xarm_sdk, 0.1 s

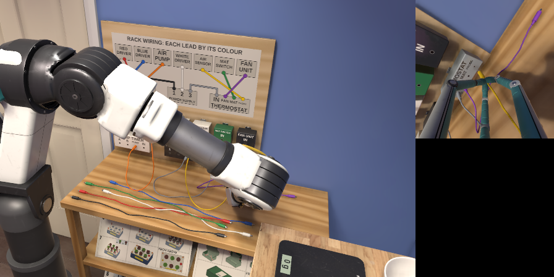R 581 -483 832, 79 -4 -61, -61 3 -79, 0, tips 0 -1 197, 5 3 200, -4 3 201. Base. Camera -521 -508 1629, 86 12 -50, 17 -99 4
arm.set_servo_cartesian([581.5, -483.0, 832.1, -127.4, -0.4, -92.8])
arm.set_gripper_position(0)
arm.move_thumb(0.0, -0.9, 197.4)
arm.move_index(5.1, 2.8, 200.4)
arm.move_middle(-4.1, 3.5, 200.7)
base.move(0.0, 0.0, 0.0)

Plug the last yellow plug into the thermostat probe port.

arm.set_servo_cartesian([583.5, -483.3, 831.2, -127.0, -0.1, -93.4])
arm.set_gripper_position(280)
arm.move_thumb(0.0, 25.0, 184.6)
arm.move_index(-33.5, -19.6, 175.6)
arm.move_middle(35.0, -19.8, 175.8)
base.move(0.1, 0.1, 0.0)
